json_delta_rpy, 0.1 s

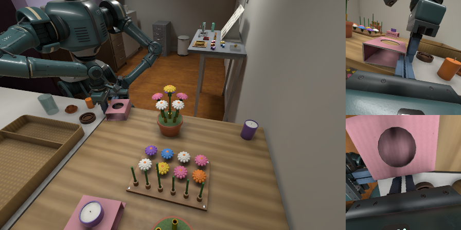R 362 -200 16, 0 0 -100, 57 -82 0, 12. L 356 -152 20, 54 -84 3, -84 -54 -1, 2. Base. Camera 980 -561 517, -42 65 -64, 84 54 1

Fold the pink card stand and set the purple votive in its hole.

{"right": {"position": {"x": -1.3, "y": -0.7, "z": 14.7}}, "left": {"position": {"x": 0.0, "y": 0.2, "z": 0.5}, "rotation": {"roll": 0.1, "pitch": 0.0, "yaw": 0.1}, "grip": 0.12}}
